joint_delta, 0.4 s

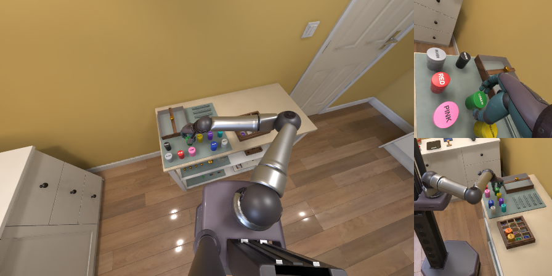R joints 27 90 77 111 -114 45 32, 447 287 70, 0 -1 -100, 47 88 -1, 46, tips 15 16 125, 24 77 126, 6 77 125, -10 40 66, -21 39 60. Torso joints 742. Base. Camera 11 157 812, 51 2 -86, 4 -100 0

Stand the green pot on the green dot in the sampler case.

R500505494500490497504486t500505500i500494500m500491500l499500500 B500500500
